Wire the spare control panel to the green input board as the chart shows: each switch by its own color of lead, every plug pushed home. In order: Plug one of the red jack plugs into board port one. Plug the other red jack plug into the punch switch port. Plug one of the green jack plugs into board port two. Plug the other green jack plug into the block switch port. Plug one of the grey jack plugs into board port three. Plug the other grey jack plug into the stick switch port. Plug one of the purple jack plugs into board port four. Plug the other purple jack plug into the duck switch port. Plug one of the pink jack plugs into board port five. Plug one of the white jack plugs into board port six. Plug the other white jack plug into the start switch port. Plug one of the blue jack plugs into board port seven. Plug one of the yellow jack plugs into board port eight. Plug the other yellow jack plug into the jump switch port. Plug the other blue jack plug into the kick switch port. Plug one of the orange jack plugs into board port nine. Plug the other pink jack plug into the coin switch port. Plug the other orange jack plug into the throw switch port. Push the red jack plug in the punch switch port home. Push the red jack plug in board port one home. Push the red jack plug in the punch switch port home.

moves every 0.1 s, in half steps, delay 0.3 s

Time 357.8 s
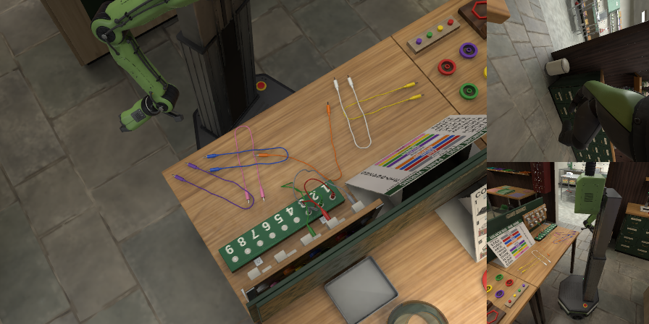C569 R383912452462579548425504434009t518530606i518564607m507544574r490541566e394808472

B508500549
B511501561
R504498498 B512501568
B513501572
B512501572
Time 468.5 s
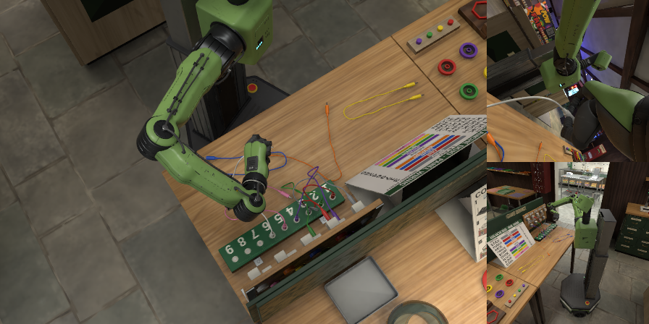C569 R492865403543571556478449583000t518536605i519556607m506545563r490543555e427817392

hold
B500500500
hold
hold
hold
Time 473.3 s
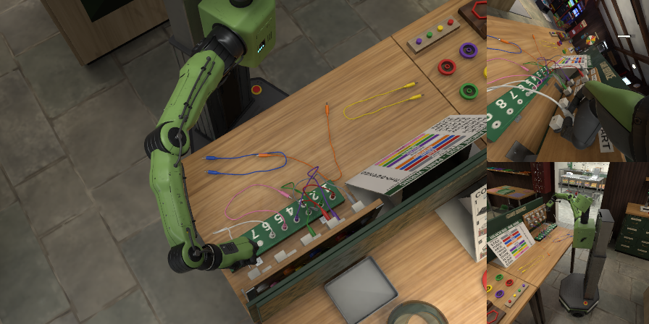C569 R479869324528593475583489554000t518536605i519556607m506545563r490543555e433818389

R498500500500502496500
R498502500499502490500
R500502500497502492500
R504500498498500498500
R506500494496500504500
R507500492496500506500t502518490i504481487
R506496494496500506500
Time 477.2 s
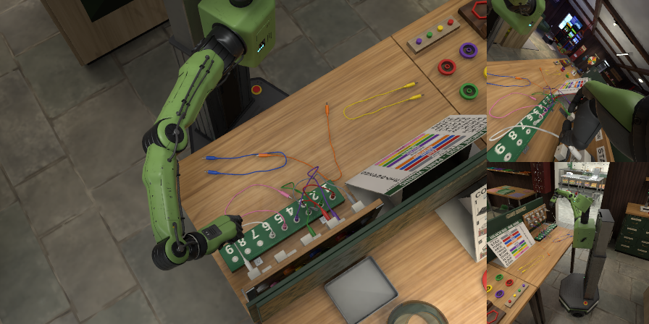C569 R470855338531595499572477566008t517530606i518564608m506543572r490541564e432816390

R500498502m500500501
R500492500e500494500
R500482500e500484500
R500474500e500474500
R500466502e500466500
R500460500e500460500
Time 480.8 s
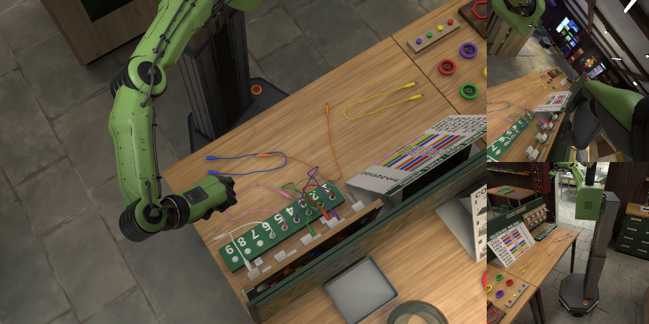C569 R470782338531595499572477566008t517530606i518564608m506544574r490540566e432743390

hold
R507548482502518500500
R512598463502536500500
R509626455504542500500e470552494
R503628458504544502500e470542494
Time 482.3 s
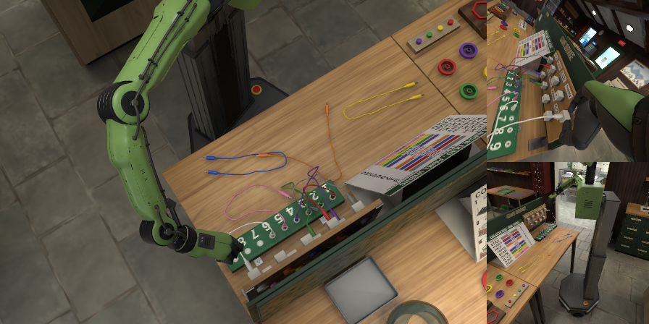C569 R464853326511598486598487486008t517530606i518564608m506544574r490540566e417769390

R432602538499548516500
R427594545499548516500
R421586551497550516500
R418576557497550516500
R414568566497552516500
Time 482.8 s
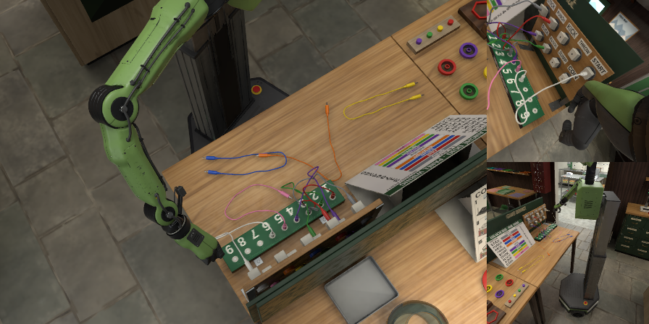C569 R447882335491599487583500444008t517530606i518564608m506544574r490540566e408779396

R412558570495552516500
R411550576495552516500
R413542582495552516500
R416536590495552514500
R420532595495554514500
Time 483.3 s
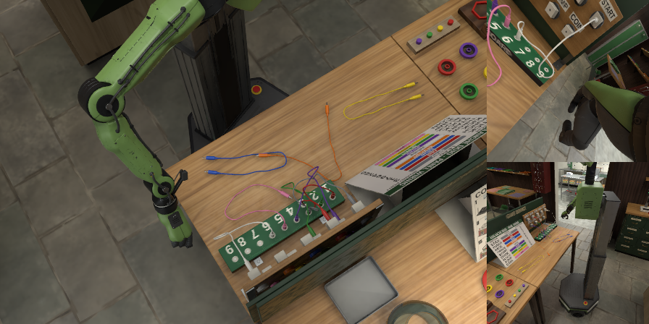C569 R426898351474596491551506414008t517530606i518564608m506544574r490540566e399788405

R424528601495554516500
R431524609497552516500
R441520614499552516500
R451520617499552516500
R464518621501550514500
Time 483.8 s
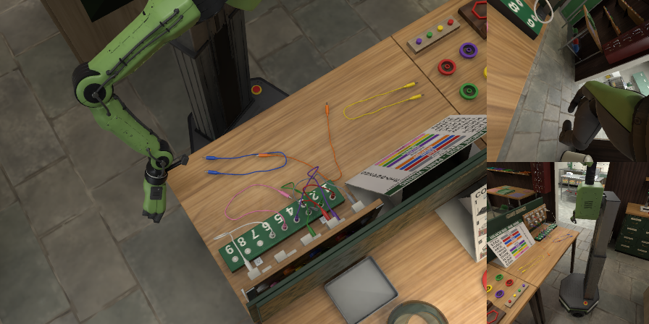C569 R402908380459591506499506400008t517530606i518564608m506544574r490540566e387800425

R472516626503550514500
R482512625503548516500
R492508627505546516500
R504504624507544514500
R509504616507540514500
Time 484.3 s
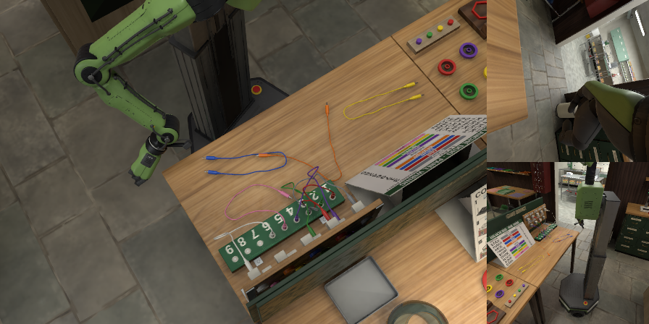C569 R393911410455586525457503410008t517530606i518564608m506544574r490540566e384810442

R509502572507524510500
R506502526
hold
R500502500500500500500
hold
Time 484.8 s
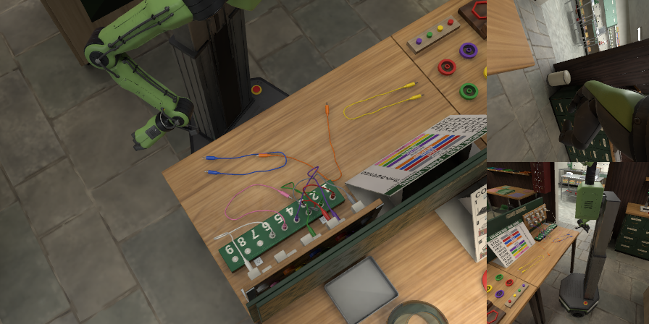C569 R394911436457579543431501428009t517530606i518564608m506544574r490540566e386821461

hold
B500500501
B500500507
R500500498 B500500519
B500500533
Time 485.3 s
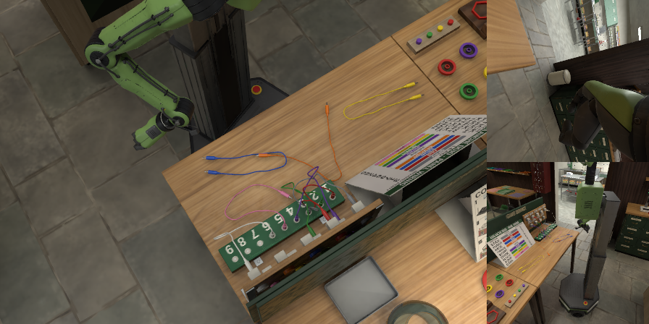C569 R395912436457579543431502428009t517530606i518564608m506544574r490540566e387821461

B500500546
R504500498 B500500556
B500500565
B500500571
B500500576
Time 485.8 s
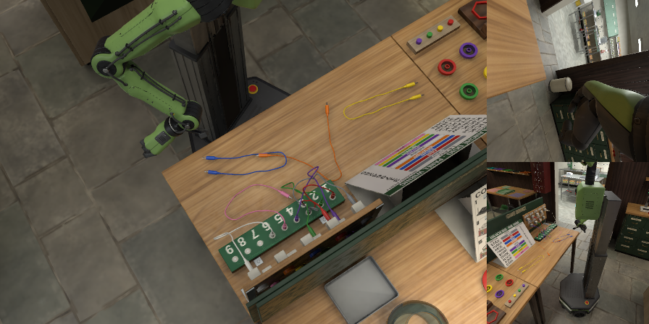C569 R405912427452579537441502419009t517530606i518564608m506544574r490540566e394821451

B500500577
B500500575
B500500570
B500500564
B500500556
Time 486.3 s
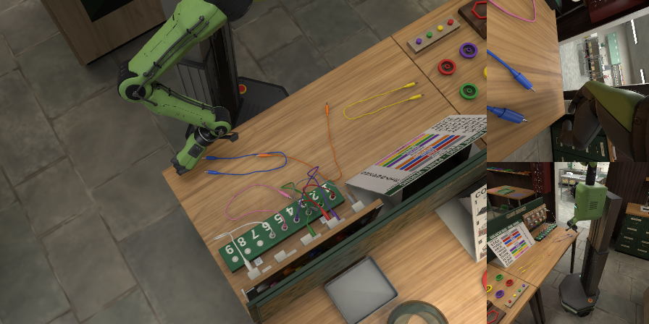C569 R428912414444579524463502407009t517530606i518564608m506544574r490540566e409821436

B500500545
B500500532
B500500519
R496500500
hold
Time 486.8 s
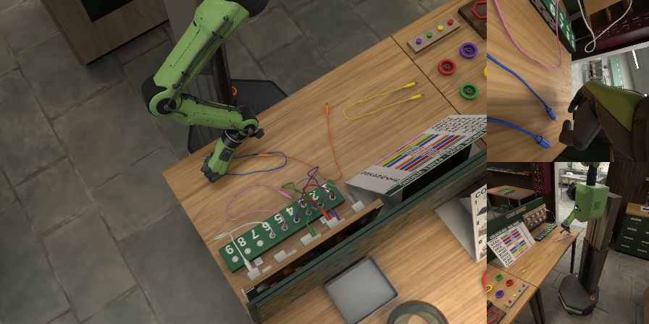C569 R448912407440579512483502402009t517530606i518564608m506544574r490540566e427821424

hold
hold
hold
hold
hold
hold
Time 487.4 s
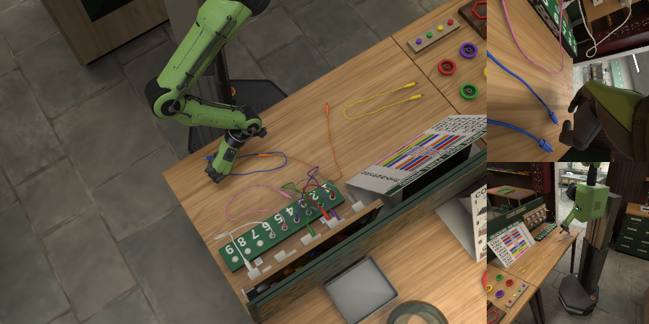C569 R450912407440579511485502401009t517530606i518564608m506544574r490540566e429821423

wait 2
R494510496499506516500
R488522493498512530500
R490528495502514534500
R494526496504512528500
R496528498503508516500
R498528500502506504500
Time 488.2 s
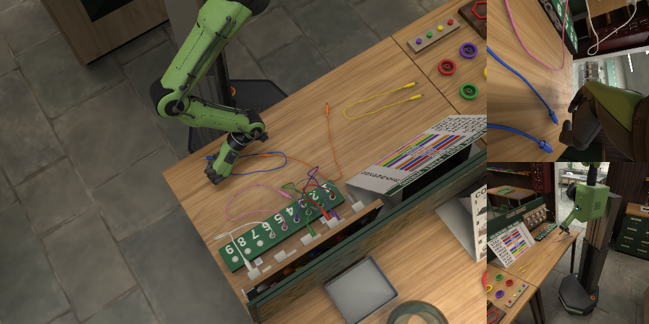C569 R448914406432572513481499402009t517530606i518564608m506544574r490540566e433826425

R498526500
R500520500502502498500
hold
R502504500
Rt501500501
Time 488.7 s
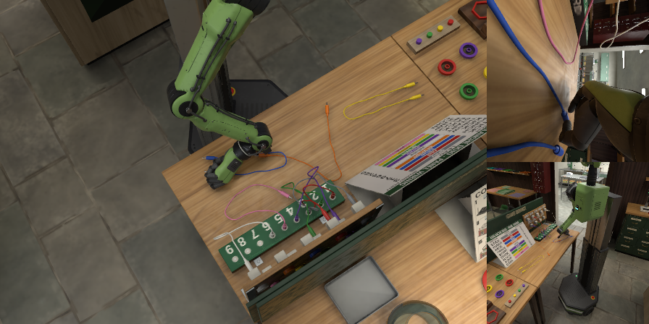C569 R447921406425563520473499404009t517530606i518564608m506544574r490540566e440835429

hold
hold
R502504502t501504500i501495500
hold
Rt501504500
R500506502i501495500
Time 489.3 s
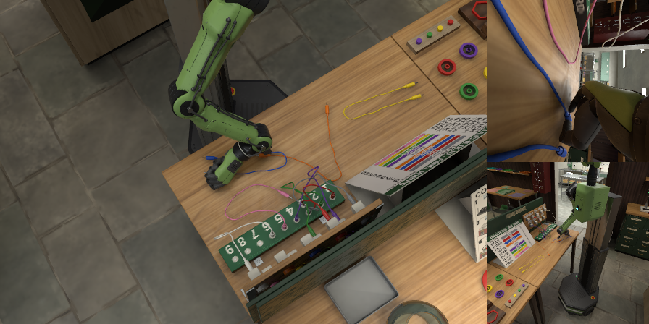C569 R447922406425563521473499404009t517530606i518565608m507544574r490540566e441836429

Ri501495500
Rt501499501i501495500
R500504502t501496501i501494500
hold
Rt500497500i501494499
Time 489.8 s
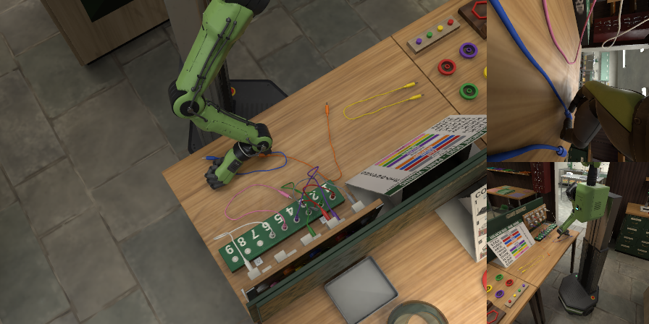C569 R447922406425563521473499404003t517535606i518563608m507544574r490540566e441836429

R502502504i501494499
hold
R500500502502498500500i500495500
R500490500i500495500
R500476500498496500500i500497500
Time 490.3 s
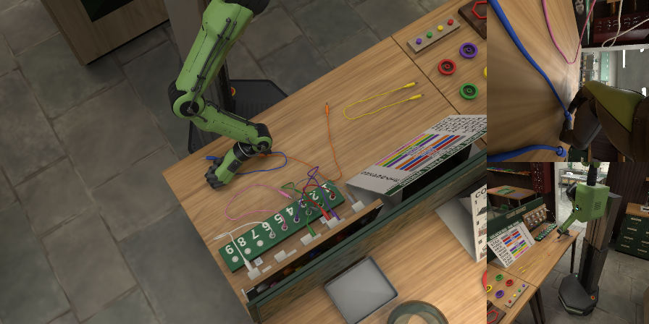C569 R447922406425563521473499404005t517531606i518559608m507544574r490540566e441836429

R498448500494494502500t501508497i501495496m500500498r500500499
R500432502492494505500t501513495i502491493m500500497r500500497
R500452502t501511496m500500497
R500482500498498502500t501511494i503488492m500500497r500500497
Rt501510494i503489492m500500497r500500497
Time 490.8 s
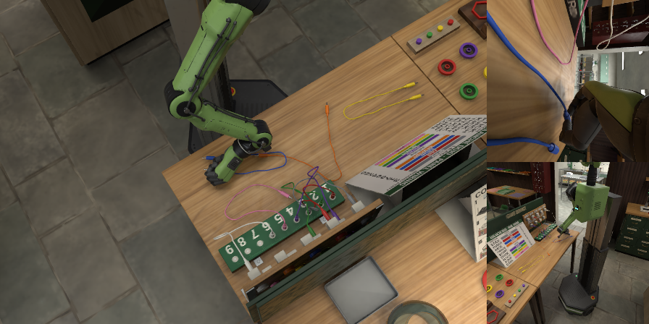C569 R447916406424563518476498403002t517532606i519555608m507544574r490540566e438833428

Rt500507496i502491494m500500497
Rm500500497r500501497
Rm500500497
Rm500500497r500501497 B500500496
B500500485
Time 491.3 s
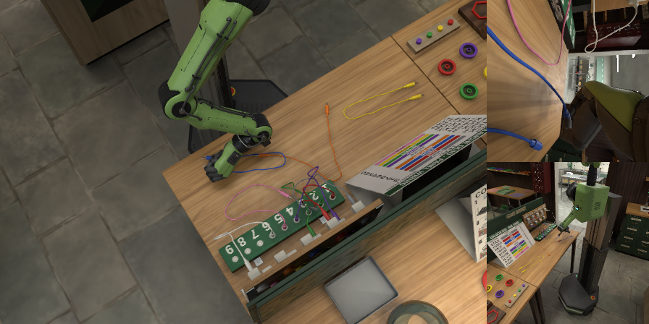C569 R447910406423562515478495403001t518534606i518556608m507544569r490540561e436829426

Rm500500497r500501498 B500500468
B500500452
R496500502 B500500440
Rm500501499r500501499 B500500433
B500500430
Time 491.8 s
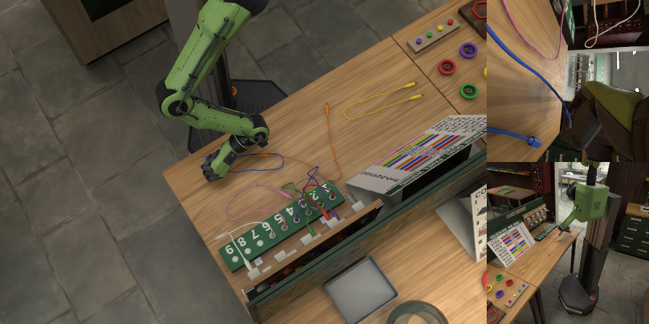C569 R443910407424562518473495404001t518534606i519556608m507544564r490542557e432830427

R500500500 B500500433
B500500441
B500500453
R502500500 B500500468
B500500485
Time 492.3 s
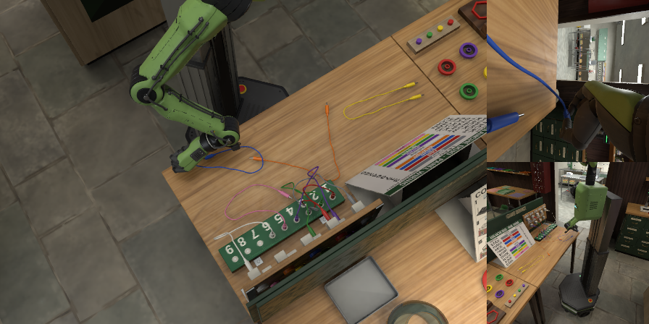C569 R416910418431562538449496414002t518534606i519556608m507545562r490543556e410829441

R504500498
hold
hold
hold
hold
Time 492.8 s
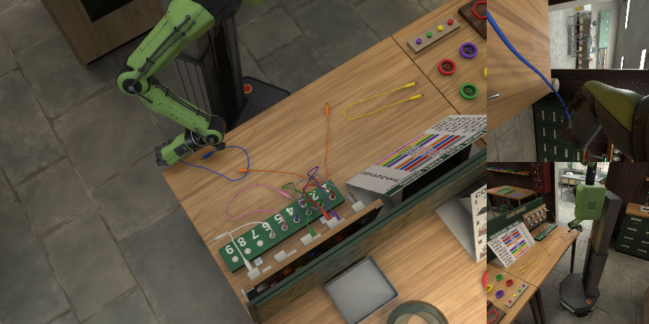C569 R409910422434562543442496418002t518534606i519556608m507545562r490543556e406830444

R489494451496484494500
R479488399489468487500t499505497i502492495
R484490377489462483500
R496494376493460478500
R508500377494458474500t499506497i501491494
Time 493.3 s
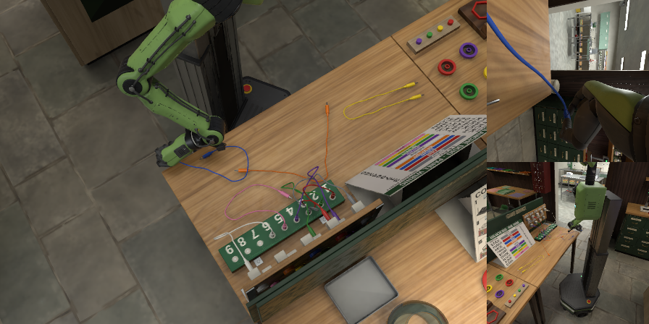C569 R409909418433563539446495416002t518534606i519556608m507545562r490543556e406828442

R520502380498456472500t499506496
R531504386502458470500t500507496i502490493
R537506393504460470500t501510495i503488493
R542504403506462470500
R546500411510462469500
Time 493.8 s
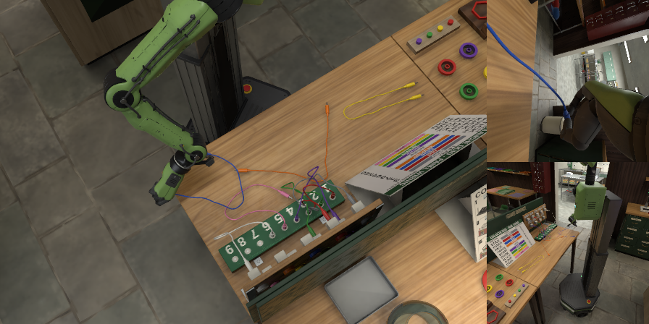C569 R409910381440580508484498401001t517534606i519556608m507545562r490543556e404810420

R549496421512464469500
R549492427512468469500
R548486435514470469500
R548482439514470471500
R545476445514472471500
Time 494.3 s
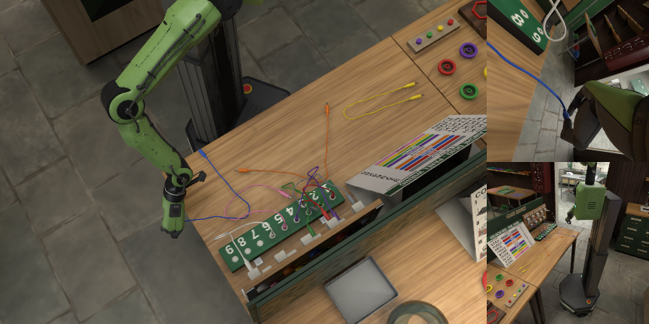C569 R421911357464593498518505402001t517534607i519555608m507545562r490543556e409800408

R541470453514472471500t500506496i502492495
R537462460516474471500t500504498i501494497
R534456466516474473500m500500501
R530448470516476473500
R527440476516476473500t501504498r500500501
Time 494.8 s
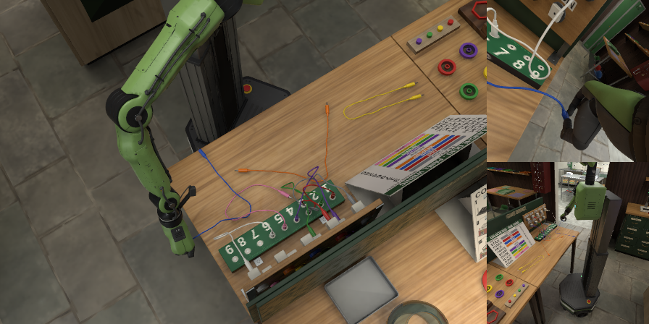C569 R432906344487599504543509410001t517534607i519555608m507545562r490543556e414795401

R521432483518476473500t501504498i500497499
R498502502500502502500t501505498i501496499r500499500
R491532509493512512500r500500499
R495520510t501505498i501496498
Rt501506498m500500499
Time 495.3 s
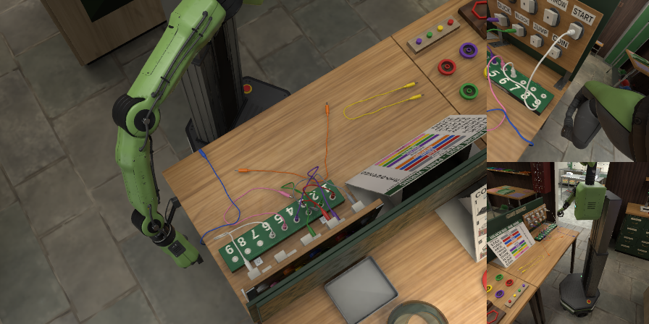C569 R440891337509598518564508424000t517538605i520550606m507545563r490543556e419792396

hold
Ri500496498
Rt501507497i500495497
Rt501508496i500494496
Rt501509496i501493496
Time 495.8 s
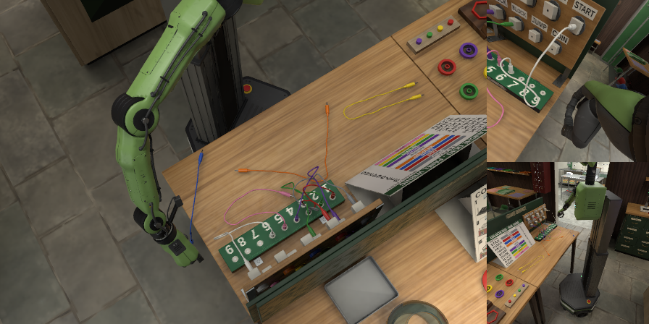C569 R439895338505599515560509420000t518539605i521549606m507545563r490543555e418792397

hold
hold
Rt502509495
hold
hold
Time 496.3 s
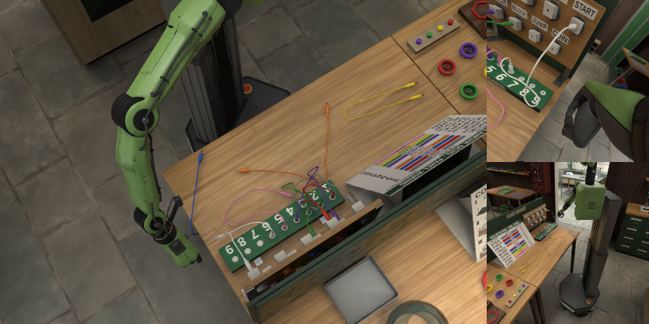C569 R439895338505599515560509420000t517539606i519549607m507545562r490543555e418792397

hold
hold
hold
hold
hold
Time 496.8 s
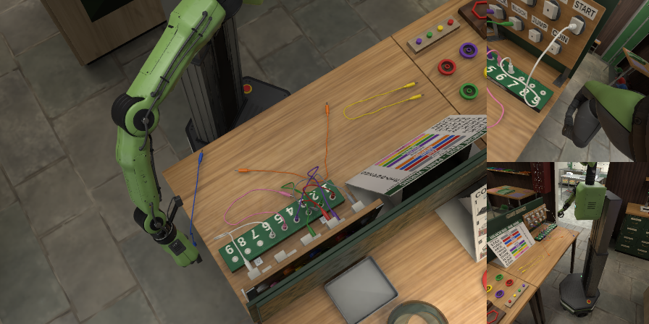C569 R439895338505599515560509420000t517540606i519549607m507545562r490543555e418792397

hold
hold
hold
hold
hold
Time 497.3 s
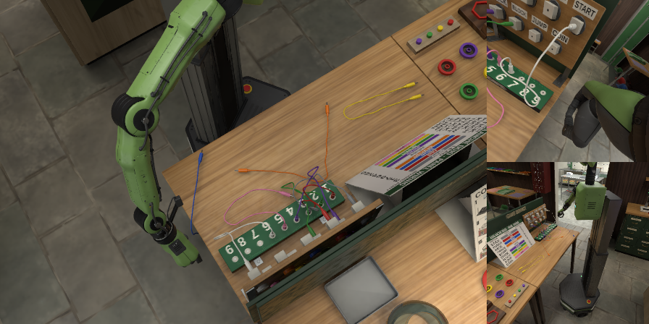C569 R439895338505599515560509420000t517540606i519549607m507545562r490543555e418792397

hold
hold
hold
hold
hold
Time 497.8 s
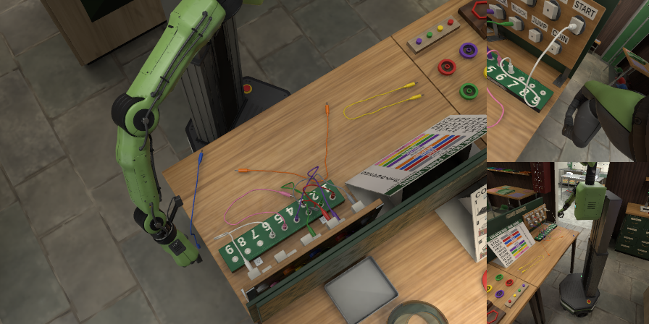C569 R439895338505599515560509420000t517540606i519549607m507545562r490543555e418792397

hold
hold
hold
hold
hold
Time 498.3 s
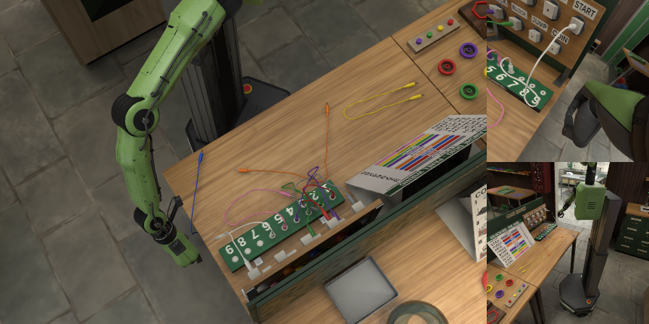C569 R439895338505599515560509420000t517540606i519549607m507545562r490543555e418792397

hold
hold
hold
hold
hold
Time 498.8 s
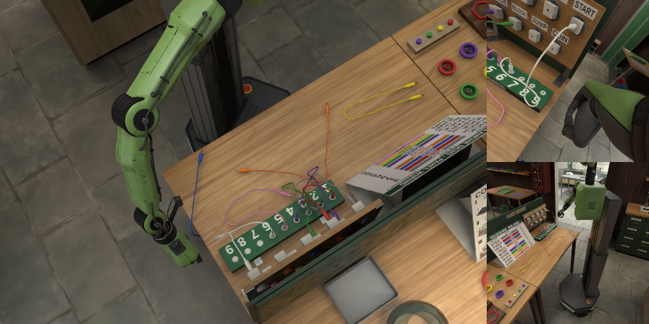C569 R439895338505599515560509420000t517540606i519549607m507545562r490543555e418792397

hold
hold
hold
hold
hold
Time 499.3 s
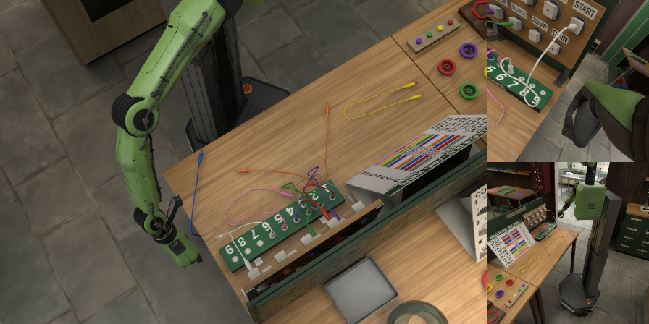C569 R439895338505599515560509420000t517540606i519549607m507545562r490543555e418792397

hold
hold
hold
hold
hold
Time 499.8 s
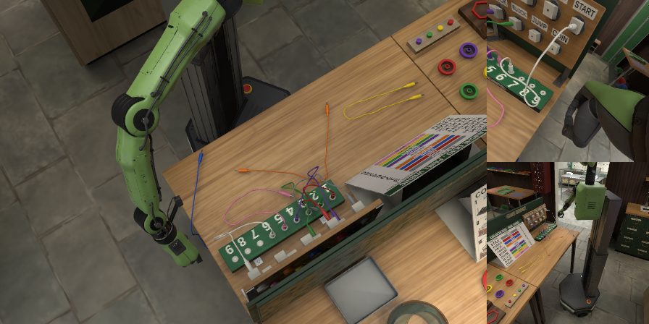C569 R439895338505599515560509420000t517540606i519549607m507545562r490543555e418792397

hold
hold
hold
hold
hold
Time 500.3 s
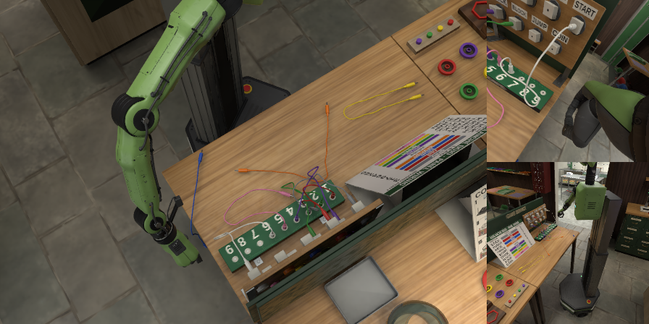C569 R439895338505599515560509420000t517540606i519549607m507545562r490543555e418792397

hold
hold
hold
hold
hold
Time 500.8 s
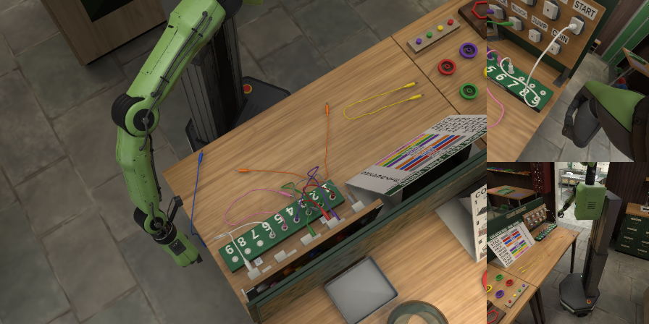C569 R439895338505599515560509420000t517540606i519549607m507545562r490543555e418792397

hold
R496478504508484493500t502508495i502493495m500500501
R493454512515468489500t501503498i500500498m500499504r500499503
R495438514515460485500t501495501i499509500r501497506
R503432516513456483500t500490502i498514501m499500507r500499506
